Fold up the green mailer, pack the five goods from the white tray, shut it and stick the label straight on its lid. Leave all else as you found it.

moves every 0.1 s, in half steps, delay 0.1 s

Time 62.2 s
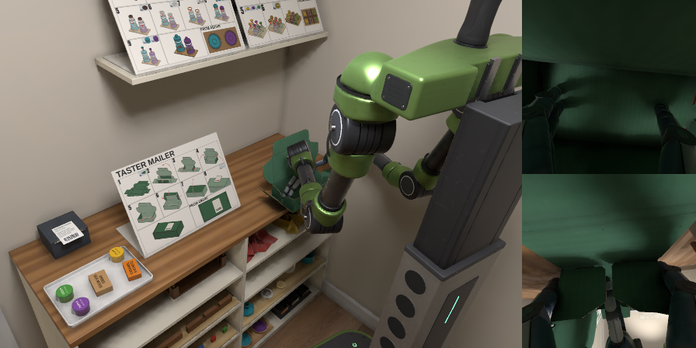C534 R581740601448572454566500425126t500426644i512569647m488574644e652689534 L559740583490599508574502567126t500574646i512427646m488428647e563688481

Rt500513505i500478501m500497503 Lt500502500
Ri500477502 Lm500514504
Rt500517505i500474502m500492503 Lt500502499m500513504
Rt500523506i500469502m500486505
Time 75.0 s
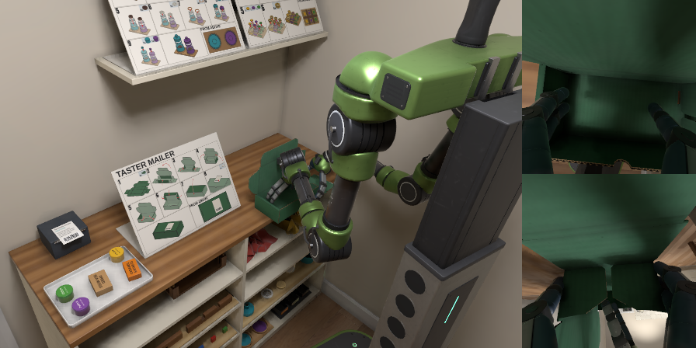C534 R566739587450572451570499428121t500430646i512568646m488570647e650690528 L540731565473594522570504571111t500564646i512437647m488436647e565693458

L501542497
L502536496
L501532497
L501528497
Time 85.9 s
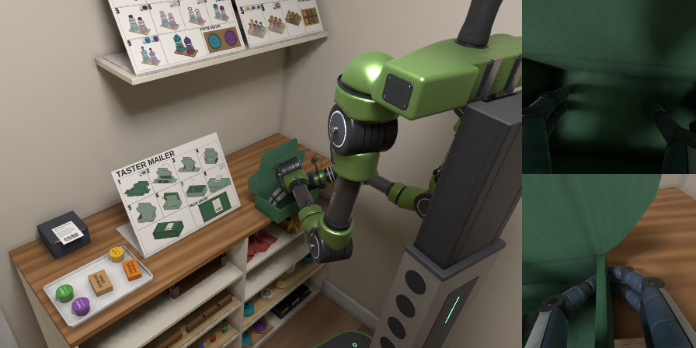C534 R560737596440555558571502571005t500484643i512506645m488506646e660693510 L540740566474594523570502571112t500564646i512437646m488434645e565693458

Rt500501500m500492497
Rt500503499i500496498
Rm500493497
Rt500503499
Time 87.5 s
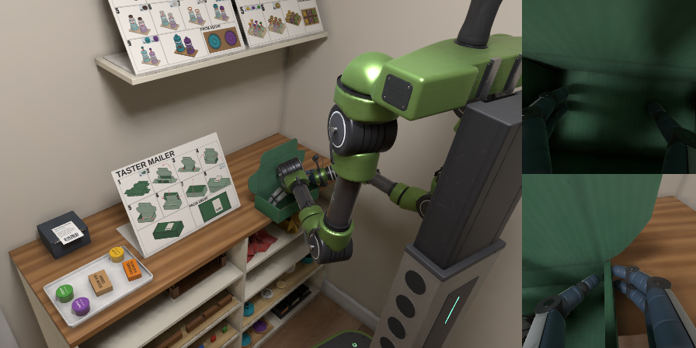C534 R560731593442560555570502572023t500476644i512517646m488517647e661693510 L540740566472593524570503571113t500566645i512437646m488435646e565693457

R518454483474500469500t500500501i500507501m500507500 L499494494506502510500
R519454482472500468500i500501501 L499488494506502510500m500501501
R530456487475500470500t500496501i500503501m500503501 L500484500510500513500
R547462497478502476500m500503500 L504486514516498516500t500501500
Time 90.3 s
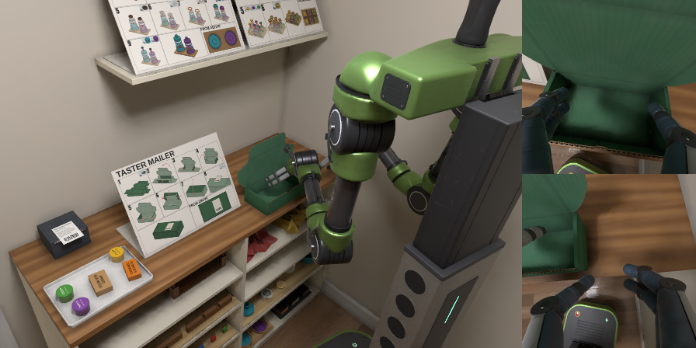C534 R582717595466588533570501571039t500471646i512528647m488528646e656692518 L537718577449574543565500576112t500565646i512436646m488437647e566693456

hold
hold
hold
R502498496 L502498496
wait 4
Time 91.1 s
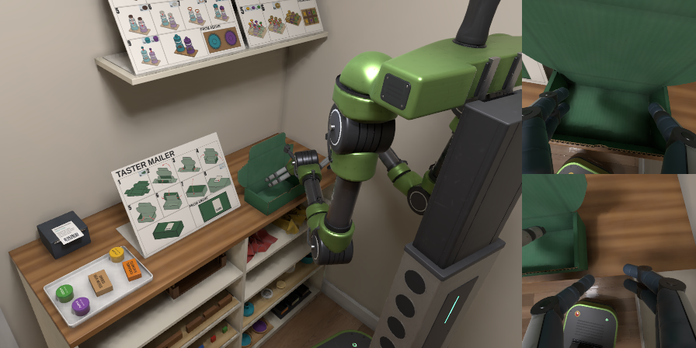C534 R582717594466588533570501571039t500471646i512528647m488528646e656692518 L537718577449574543565500576112t500565646i512436646m488437647e566693455

R497490530504502502500t500495500i500505500m500505500 L480488463496508498500t500492500i500509501m500508500
R492480561505504504500 L461478426492518495500t500489500i500513501m500511500
R488472586508506505500m500505500 L445468395490526492500t500489500i500512500m500511500
R486468594509506507500 L440464384489528490500t500489500i500511500m500511500
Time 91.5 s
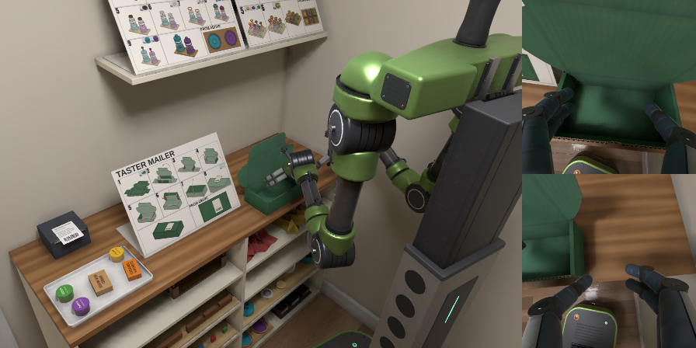C534 R581715602465587535572500570048t500467646i512532647m488532646e654692523 L532716568454577545570501571093t500556646i512447647m488446647e567693450

R487468596509506507500t500499500 L439464382488530488500t500489500i500511500m500511500
R488468598509506507500 L439462382487530489500t500489500i500512500m500511500
R488468598509506507500 L439462382488530491500t500489500i500511500m500511500
R490470592509506507500 L443464388488528491500t500500499i500500499m500501500
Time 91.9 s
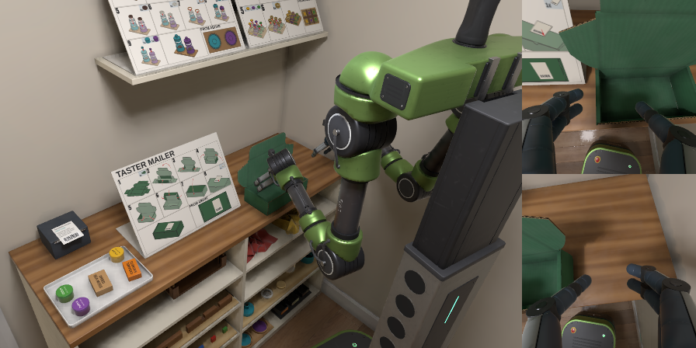C534 R579711616464585539573500568049t500466646i512533647m488533646e650690531 L524711552465581546580500560071t500545646i512458647m488456647e570693445

R493476567508504505500 L458474418t500493499i500505499m500506499
L477486453493510497500t500497500i500503500m500503500
L492494479t500495500i500505500m500505500
Lt500495500i500504500m500504500
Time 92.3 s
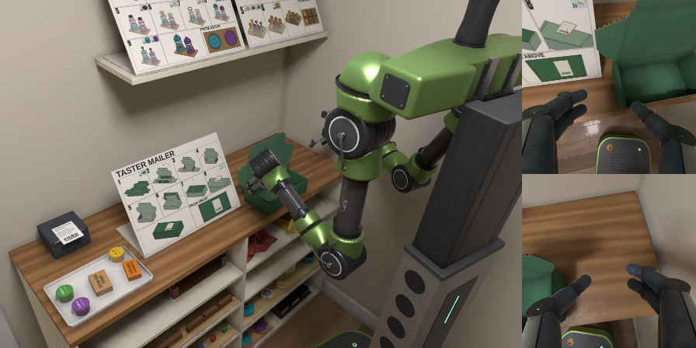C534 R578707627462582543575500566049t500466646i512533647m488533646e647687539 L517707540472584546586500552060t500539645i512463646m488462646e572693446

Lt500486498i500510499m500511499
Lt500496500i500503500m500503500
Lt500502500i500499500m500499500 B499503501
B496512503
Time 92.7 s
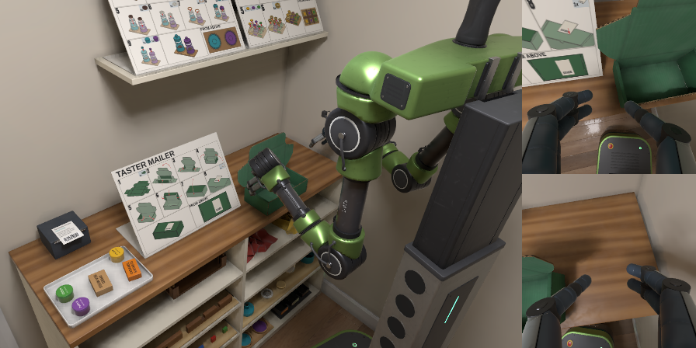C534 R578707627462582543575500566049t500466646i512533647m488533646e647687540 L517707540472585545586500552045t500531645i512469646m488469646e572693446

B491525505
B486538508
B482547510
B479554512
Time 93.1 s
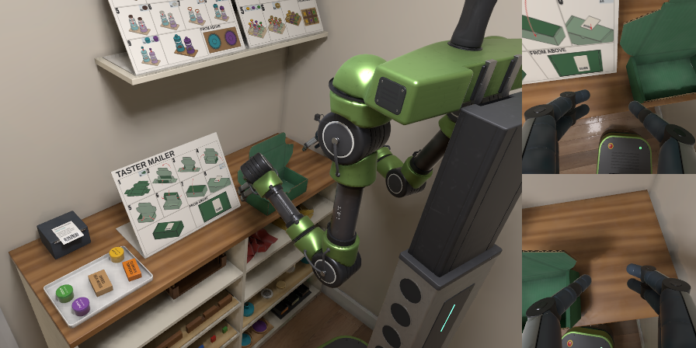C534 R567708616461582542574500568049t500466646i512533647m488533646e639687532 L508707528471585544585501553054t500537645i512465646m488465646e566693438

B478557513
B479556512
B481552511
B483545510
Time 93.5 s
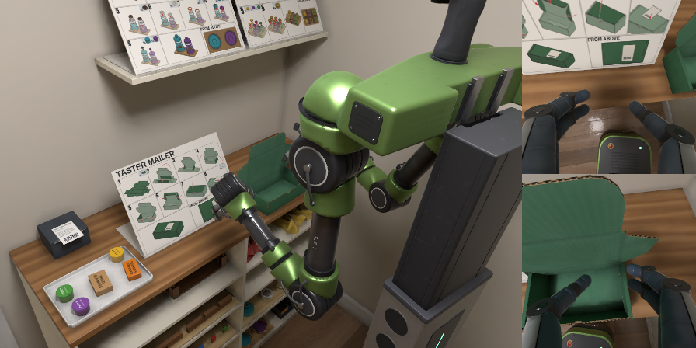C534 R542707589460582541571499571049t500466646i512533647m488533646e617687507 L487707499470585544582500557054t500537645i512465646m488465646e548693410

B486536508
B491524506
B496512503
R506502506
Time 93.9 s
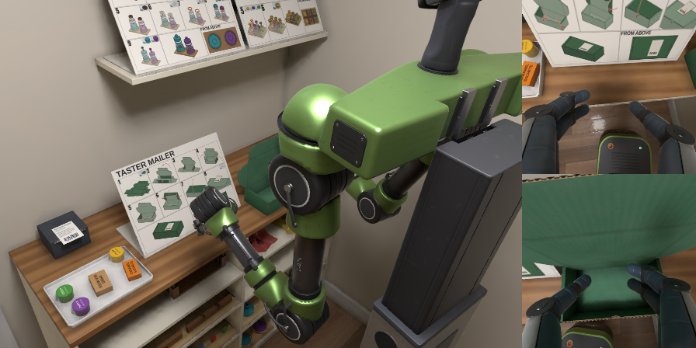C534 R532707578459582540569499572049t500466646i512533647m488533646e609687498 L479707486469585543581500558054t500537645i512465646m488465646e541693399

hold
hold
hold
hold
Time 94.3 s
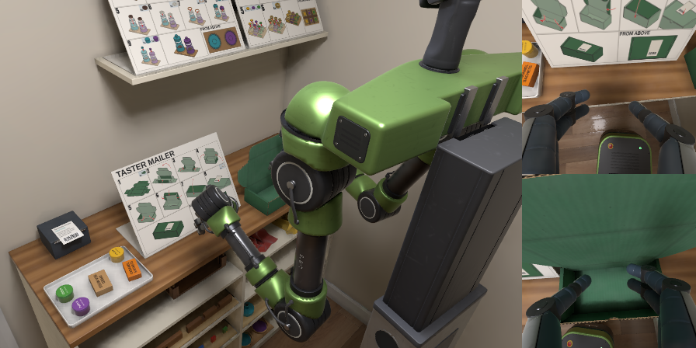C534 R533708580459582540570500572049t500466646i512533647m488533646e609687498 L480707488469585543581501558054t500537645i512465646m488465646e541693399

hold
R501498497
hold
hold
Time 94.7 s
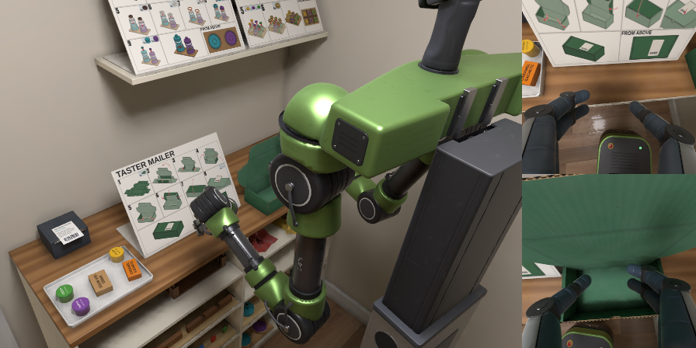C534 R533707579459582540569499572049t500466646i512533647m488533646e609687498 L479707487469585543581500558054t500537645i512465646m488465646e541693399

hold
hold
hold
R520498518 L459508494501506502500
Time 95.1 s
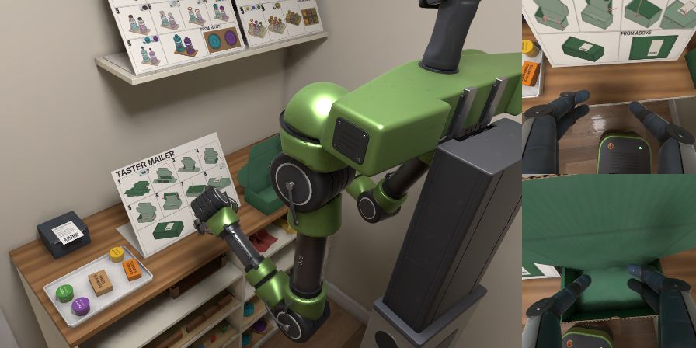C534 R533707579459582540569500572049t500466646i512533647m488533646e609687498 L479707488469585543581500558054t500537645i512465646m488465646e541693399

R540498539 L418518491503512501500
R557498557 L383526488503516501500
R560498562 L371528486503518501500
R563498563 L368528485503518501500
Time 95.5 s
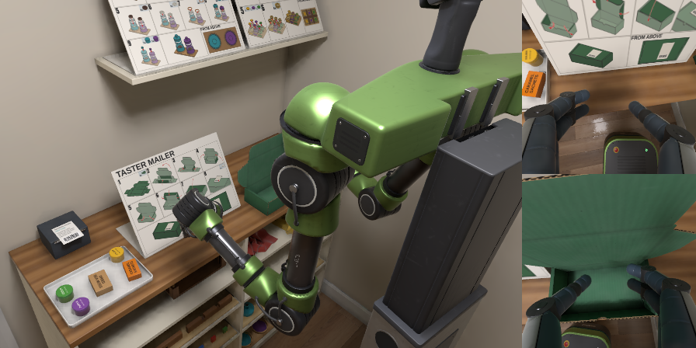C534 R539707586459582540569500572049t500466646i512533647m488533646e609686500 L467710487472584546585500553054t500537645i512465646m488465646e536693404

R566496563 L369528483504518502500
R567496562 L369528483504518502500
R566496563 L370528484504518502500
R566498563 L370528484502518503500
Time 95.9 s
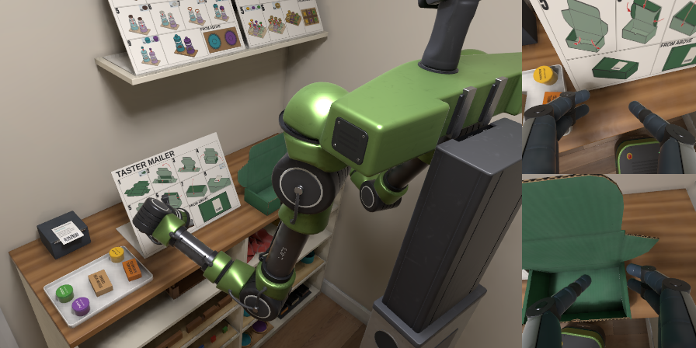C534 R549707596459582540569500572049t500466646i512533647m488533646e611684507 L445715485476583551590499544054t500537645i512465646m488465646e521691412

R564498564 L370528484502518503500
R566498563 L370528484501518502500
R566496563 L368528485503518501500
R565498562 L368528485503518501500
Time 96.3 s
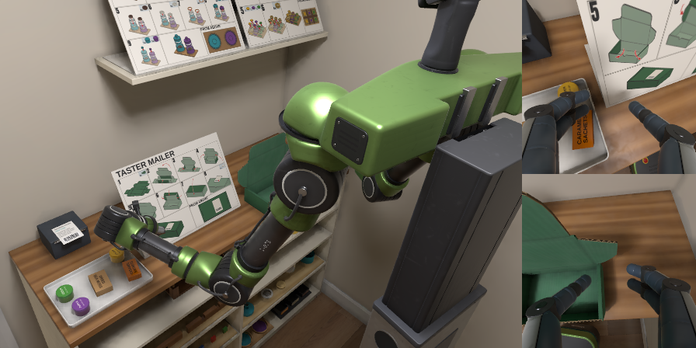C534 R561707608459582540569500572049t500466646i512533647m488533646e615679516 L421721482482582555595499533054t500537645i512465646m488465646e496683418

R561496559 L377526485504518502500
R544498543 L414516488
R528498523500502500500 L453508491
hold
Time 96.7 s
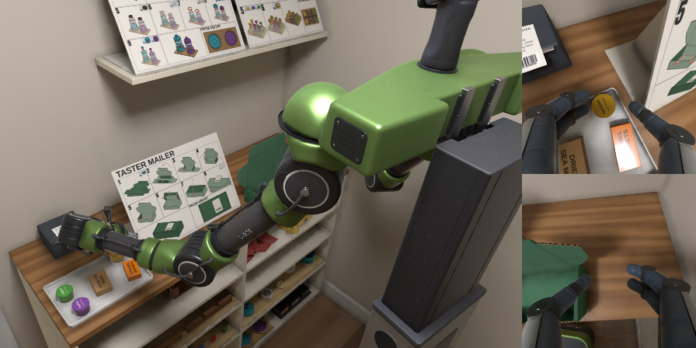C534 R568707616459582540569500572049t500466646i512533647m488533646e617676521 L406724481486581557597499525054t500537645i512465646m488465646e481674420

hold
hold
hold
L497528502498510501500
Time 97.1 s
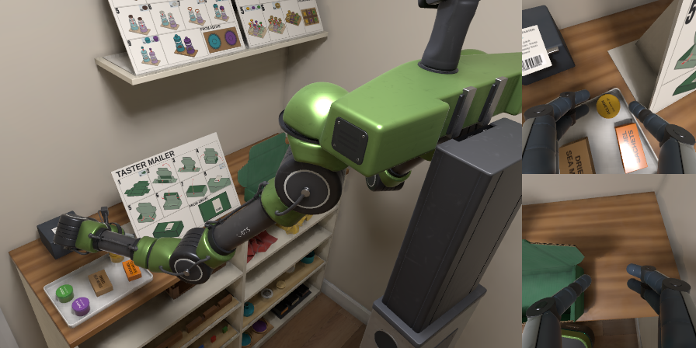C534 R569707616459582540570500571049t500466646i512533647m488533646e617676522 L405725481485581557597500525054t500537645i512465646m488465646e479672420

L494554506498518501500
L496564505498518501500
L501556502t500496500i500504500m500504500
L502540499t500495500m500505500
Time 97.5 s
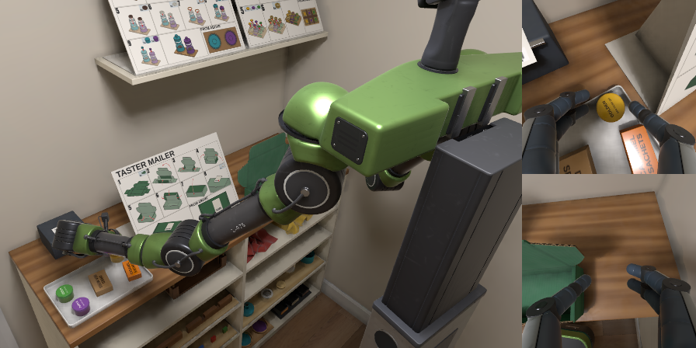C534 R569707616459582540570500571049t500466646i512533647m488533646e617676522 L403734482490581558599500517054t500536645i512466646m488465646e472667423

L503526498i500505500
L503514498t500496500i500504500m500505500
L503506498t500495500i500504500m500505500
Li500504500m500505500
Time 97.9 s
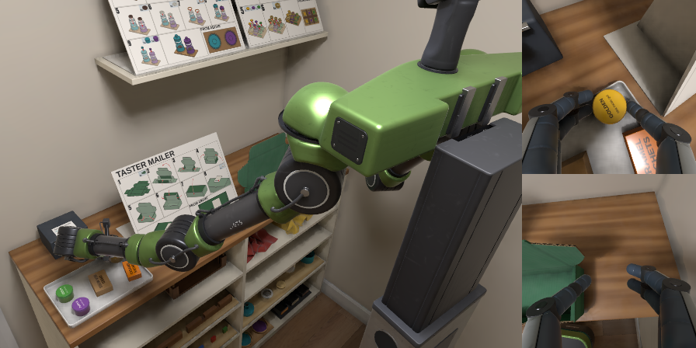C534 R569707616459582540570500571049t500466646i512533647m488533646e617676522 L404737481490581558599500516044t500532645i512470646m488470646e471665423

Lt500496500i500504500m500505500
Lt500501500i500504500m500500501
Lt500497500i500501500m500502500
Lt500491498i500505499m500506498
Lt500485496i500509498m500511497
L502490499t500485495i500511497m500512496
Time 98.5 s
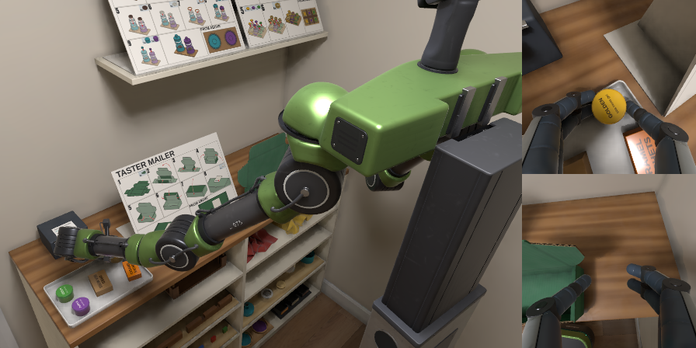C534 R569707616459582540570500571049t500466646i512533647m488533646e617676522 L404737481490581558599500516037t500528645i512473646m488474647e471665423

L503476498500498500500t500485496i500512497m500513497
L505442492500490500500t500486496
L508416490500482500500i500512497
L510424489500484500500
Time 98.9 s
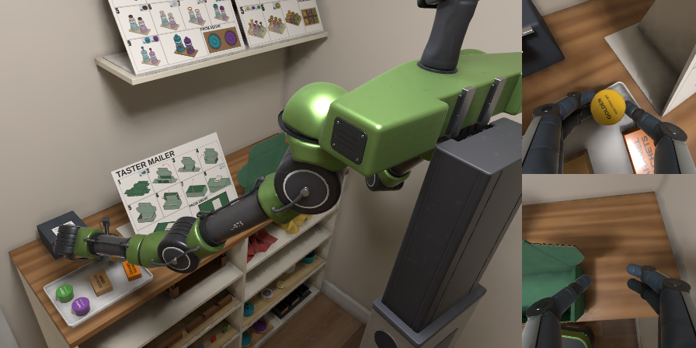C534 R569707616459582540570500571049t500466646i512533647m488533646e617676522 L404734481489581557598500518035t500526644i512473646m488474646e473667422

L509452492
hold
hold
hold
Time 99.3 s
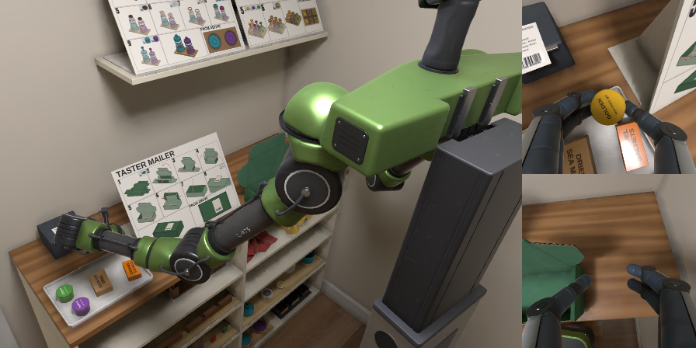C534 R569707616459582540570500571049t500466646i512533647m488533646e617676522 L405725480485581556597501525035t500526644i512474646m488474647e479672420

hold
L535480481500488500500
L568462466500478500500
L600456473501474502500
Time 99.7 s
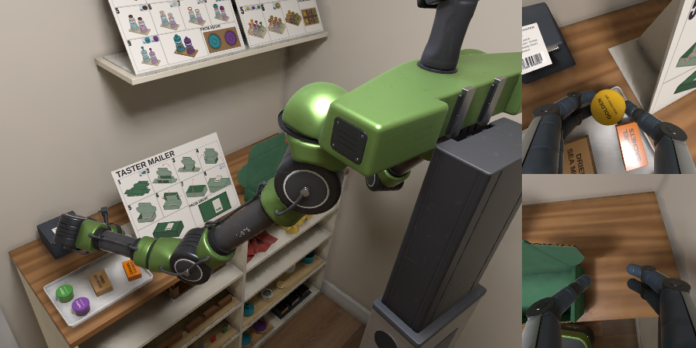C534 R569707616459582540570500571049t500466646i512533647m488533646e617676522 L406724479484582556596500527035t500526644i512474646m488474647e485677418

L614458495503474501500
L619470532502478499500
L619480560502482499500
L617488579502484499500
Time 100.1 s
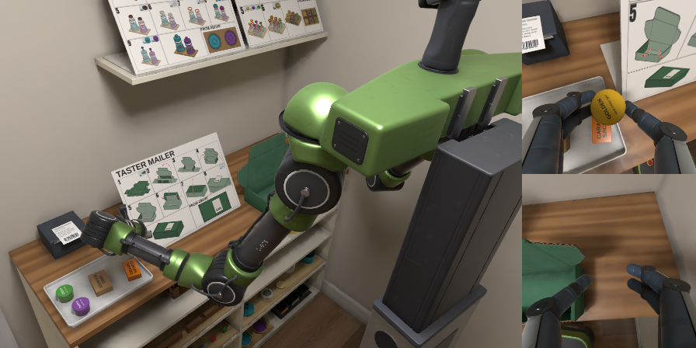C534 R569707616459582540570500571049t500466646i512533647m488533646e617676522 L421718478476581553592501540035t500526644i512474646m488474647e500685415

L618492588502486499500
L619492590502486499500
L619492590502488499500
L619492590502488499500
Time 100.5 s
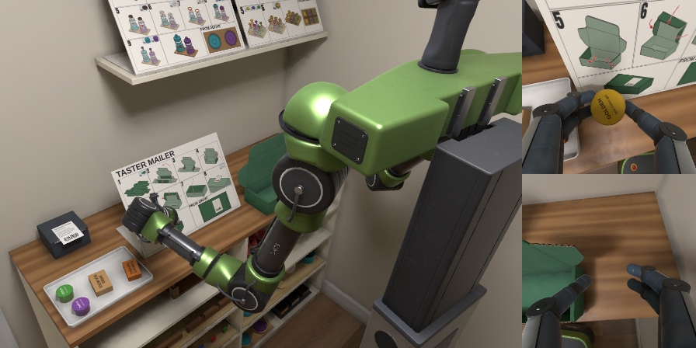C534 R569707616459582540570500571049t500466646i512533647m488533646e617676522 L440717492472581551588500548035t500526644i512474646m488474647e515690415

L619492590503488501500
L619492590503486501500
L617492591501486502500
L617492591500486500500
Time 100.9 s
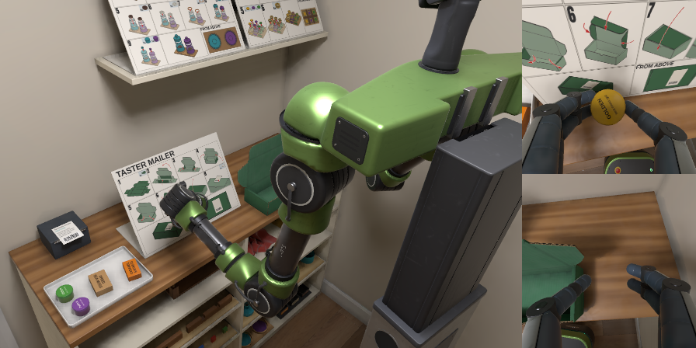C534 R569707616459582540570500571049t500466646i512533647m488533646e617676522 L461716508468581548584501555035t500526644i512474646m488474647e526692414

L617492591502488499500
L619492590502488499500
L617492591502488499500
L617492591503486501500
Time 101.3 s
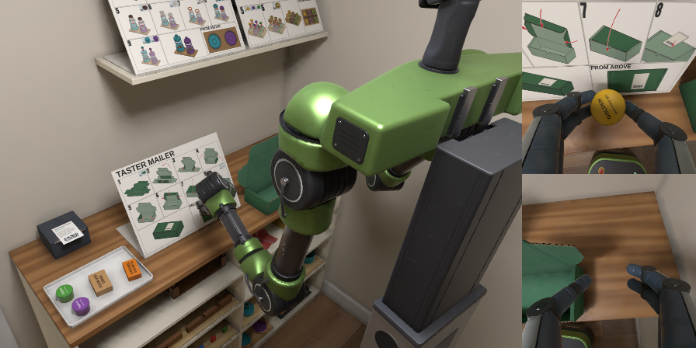C534 R569707616459582540570500571049t500466646i512533647m488533646e617676522 L478715522464582546580501560035t500526644i512474646m488474647e528692415

L615494592502486499500
L613494596502488499500
L608496599502490499500
L598498607503490501500
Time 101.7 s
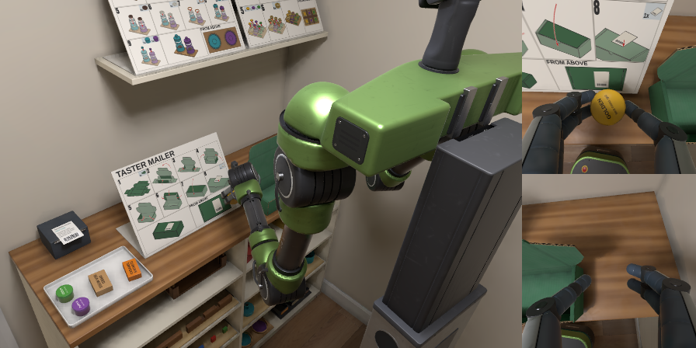C534 R569707616459582540570500571049t500466646i512533647m488533646e617676522 L498714539460582542574501567035t500526644i512474646m488474647e530691424

L591502614503492501500
L584506618502492499500
L578514616502494499500
L570534605t500487497i500513497
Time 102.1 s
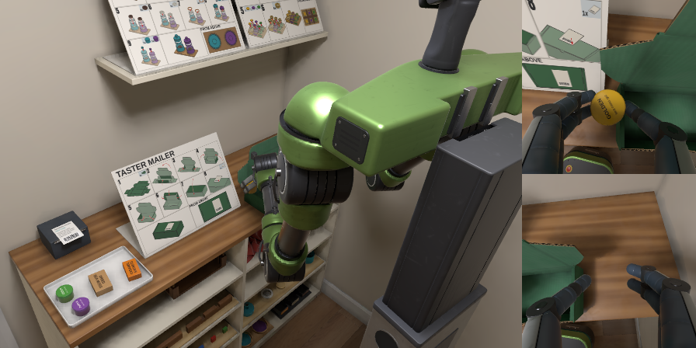C534 R569707616459582540570500571049t500466646i512533647m488533646e617676522 L511715555458581541571501571035t500526644i512474646m488474647e532687436

L558556594502498499500
L542586571
L524606548
L510596524
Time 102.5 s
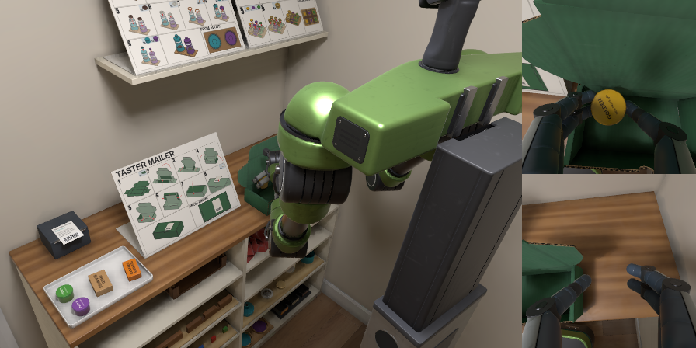C534 R569707616459582540570500571049t500466646i512533647m488533646e617676522 L521723572457581540569501572035t500527645i512474646m488474647e534681450

L501570509t500489497i500509497m500509497
L498542501t500496499i500504499m500504499
L496524498t500501500i500499500m500499500
Lt500502500i500498500m500498500
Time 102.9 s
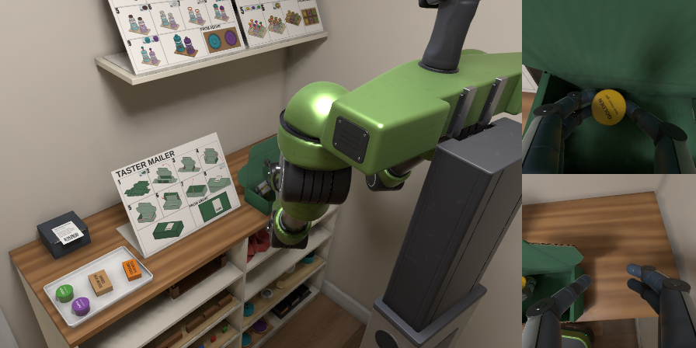C534 R569707616459582540570500571049t500466646i512533647m488533646e617676522 L523737575458581540569500572036t500527645i512474646m488474647e535679454

Lt500503500i500497500m500497500
Lt500504500i500496500m500496500
Lt500506500i500494500m500494500
hold
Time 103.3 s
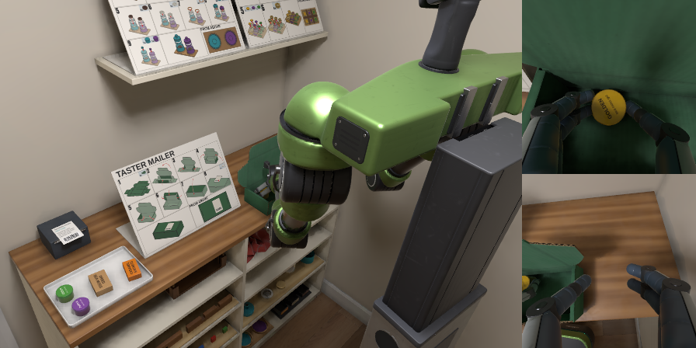C534 R569707616459582540570500571049t500466646i512533647m488533646e617676522 L523738575458581540569500572042t500530645i512471646m488471647e535679454

hold
L501498497
L501494497
L502458492
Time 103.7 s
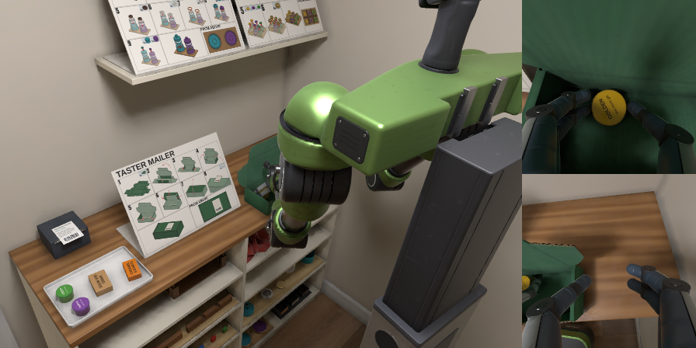C534 R569707616459582540570500571049t500466646i512533647m488533646e617676522 L523738575458581540569500572051t500535645i512466646m488467647e535679454

L500416484501498502500
L492390467
L484390449t500503500i500496500m500496500
L465410425500498500500
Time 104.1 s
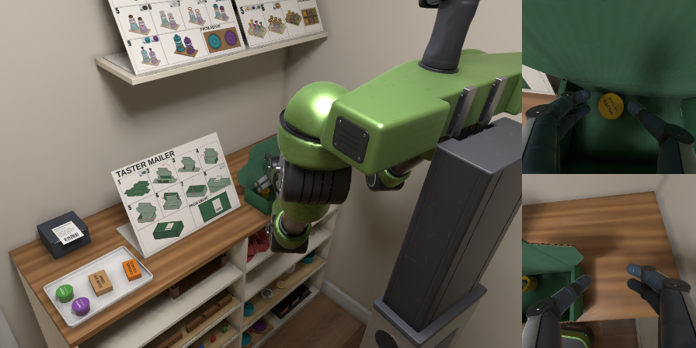C534 R569707616459582540570500571049t500466646i512533647m488533646e617676522 L522726573457581540569500572052t500535645i512466646m488466647e535680451

L448434408
L433458391499498498500
L424474384
L420486380497496499500
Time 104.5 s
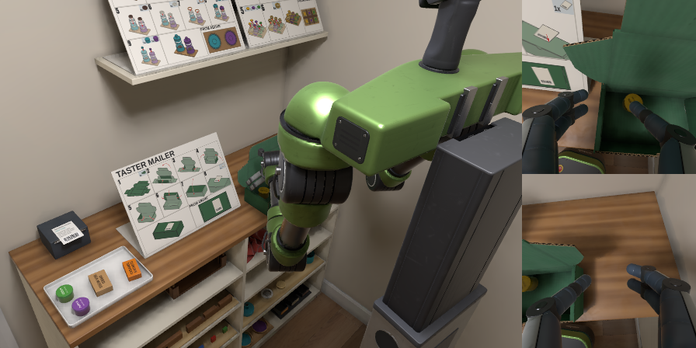C534 R569707616459582540570500572049t500466646i512533647m488533646e617676522 L514715559458581540568500573058t500538645i512463646m488463647e533686440

L415490381
L410494384497496499500
L405496387499496498500
L402498390499496498500
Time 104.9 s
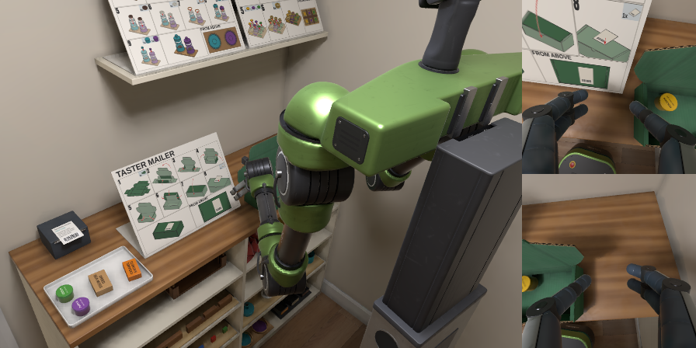C534 R569707616459582540570500571049t500466646i512533647m488533646e617676522 L500713540457582539567500574058t500538645i512463646m488463647e531690425

L401500392497496499500
L400498394497494499500
L400498394
L400498394499494498500
